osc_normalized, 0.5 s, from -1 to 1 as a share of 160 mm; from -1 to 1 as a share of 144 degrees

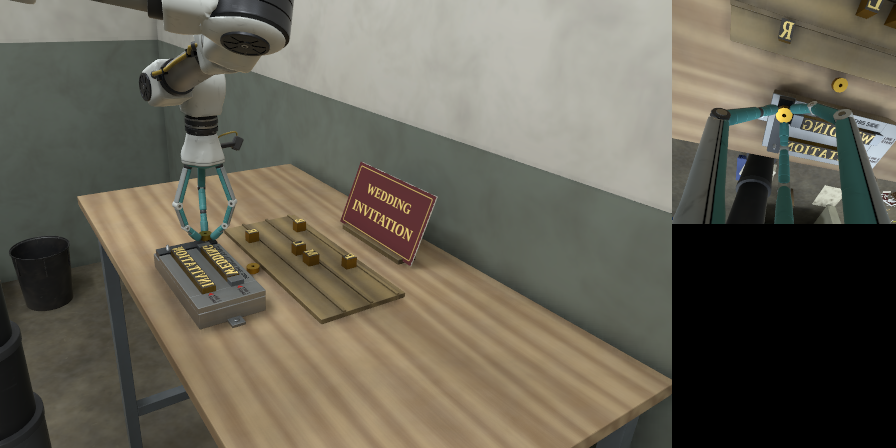R 418 -24 63, -3 1 -100, -27 -96 0, 21, tips 0 -17 199, 15 9 199, -15 9 199. Base. Camera 78 -1002 529, 51 76 -40, 84 -54 3

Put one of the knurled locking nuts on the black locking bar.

[-0.003, -0.004, 0.006, -0.006, -0.007, -0.365, 0.93, 0.000, 0.000, 0.000, 0.000, 0.000, 0.000, 0.000, 0.000, 0.000, 0.000, 0.000, 0.000]
